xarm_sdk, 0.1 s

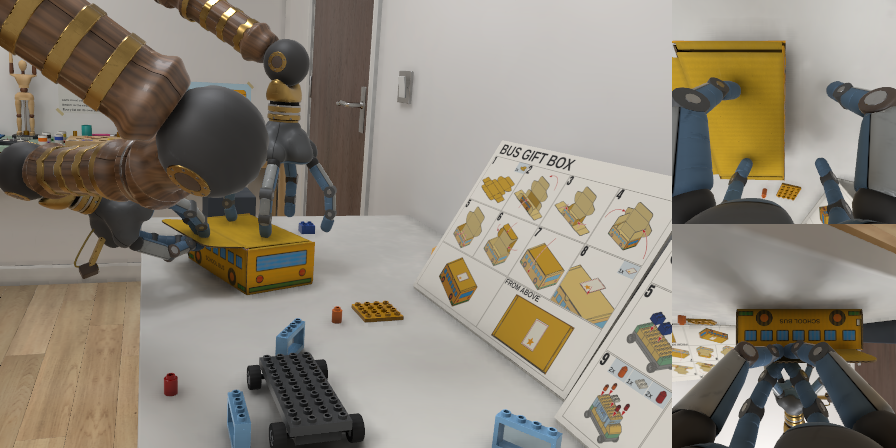R 578 -4 87, 90 2 -43, 29 71 64, 6, tips 0 -13 179, 13 -1 179, -2 12 178, -13 1 178. L 758 29 94, -2 0 -100, 70 72 -1, 160, tips 0 90 179, 90 0 178, 1 -90 178, -89 0 179. Base. Camera 151 -997 371, 57 79 -23, 82 -57 6
right.set_servo_cartesian([578.0, -4.3, 86.8, 123.6, 39.6, 114.0])
right.set_gripper_position(24)
right.move_thumb(0.0, -12.7, 178.9)
right.move_index(12.5, -0.7, 178.6)
right.move_middle(-1.6, 12.4, 178.4)
right.move_ring(-13.2, 0.9, 178.1)
left.set_servo_cartesian([757.8, 29.1, 94.3, -179.2, -0.7, 135.7])
left.set_gripper_position(694)
left.move_thumb(0.0, 89.6, 179.2)
left.move_index(89.9, -0.3, 178.2)
left.move_middle(0.6, -89.6, 178.3)
left.move_ring(-89.5, 0.4, 179.4)
base.move(0.0, 0.0, 0.0)

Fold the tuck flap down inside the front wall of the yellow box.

right.set_servo_cartesian([578.2, -4.6, 85.7, 124.6, 39.5, 114.6])
right.set_gripper_position(0)
right.move_thumb(-1.0, -1.7, 171.9)
right.move_index(-0.5, 3.3, 170.6)
right.move_middle(2.4, 1.4, 172.4)
right.move_ring(-1.2, -3.1, 171.1)
left.set_servo_cartesian([757.6, 30.3, 90.3, -179.8, -0.2, 135.9])
left.set_gripper_position(693)
left.move_thumb(0.0, 89.7, 179.2)
left.move_index(89.9, 0.6, 179.2)
left.move_middle(0.3, -88.9, 179.4)
left.move_ring(-88.9, 0.4, 179.3)
